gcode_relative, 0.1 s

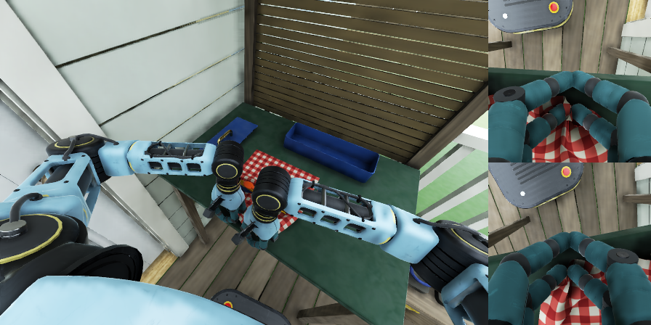R 299 68 839, -11 5 -99, 39 92 0, 0, tips 19 -5 131, 19 5 133, -19 5 132, -19 -10 132. L 330 170 836, -12 2 -99, 16 99 0, 0, tips 19 7 129, 19 -3 128, -19 -7 129, -19 8 129. Base. Head 23 50. Camera 123 31 1365, 59 25 -76, 39 -92 0

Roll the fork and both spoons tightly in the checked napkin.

T1 G91 G1 X0.1 Y0.1 Z3.0
T2 G91 G1 X0.0 Y0.1 Z2.0
